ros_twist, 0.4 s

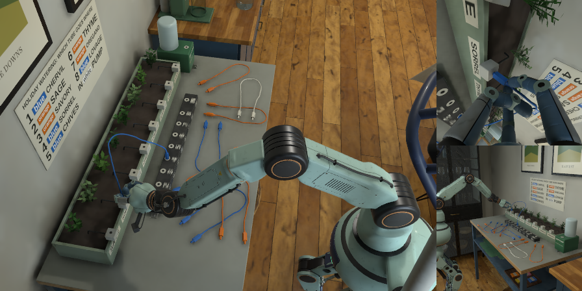R 756 26 974, 83 -29 -49, 42 -27 87, 13, tips 0 27 103, 8 2 141, -9 2 142. Base. Camera 342 663 2072, 11 -63 -77, -98 -17 1

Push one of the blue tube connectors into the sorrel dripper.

twist: {linear: {x: 0.002, y: -0.001, z: -0.026}, angular: {x: 0.00, y: 0.00, z: 0.00}}
gripper: {position: 0.000}
thumb: {thumb_x: 0.000, thumb_y: 0.000, thumb_z: 0.000}
index: {index_x: 0.000, index_y: 0.000, index_z: 0.000}
middle: {middle_x: 0.000, middle_y: 0.000, middle_z: 0.000}
cmd_vel: {linear: {x: 0.000, y: 0.000}, angular: {z: 0.000}}
